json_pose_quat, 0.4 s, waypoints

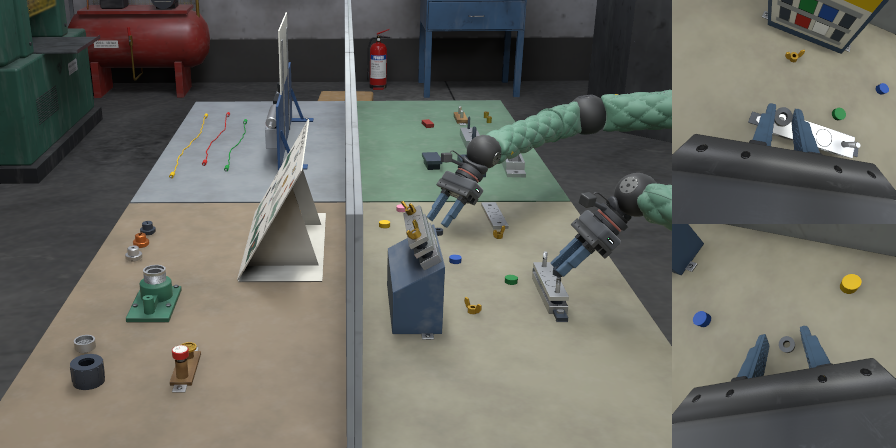R 1006 -3 922, 54 44 -72, 63 -77 0, 45. L 774 396 980, 68 13 -72, 19 -98 0, 24. Camera 1112 2035 1730, 7 -92 -38, -100 -7 -1
{"right": {"position": [1.006, -0.003, 0.922], "rotation": [0.126, -0.873, -0.311, -0.353], "gripper": 0.045}, "left": {"position": [0.774, 0.396, 0.980], "rotation": [0.034, -0.923, -0.089, -0.373], "gripper": 0.024}}

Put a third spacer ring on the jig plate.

{"right": {"position": [1.006, -0.004, 0.914], "gripper": 0.040}, "left": {"position": [0.773, 0.395, 0.974], "rotation": [0.033, -0.924, -0.086, -0.372], "gripper": 0.012}}
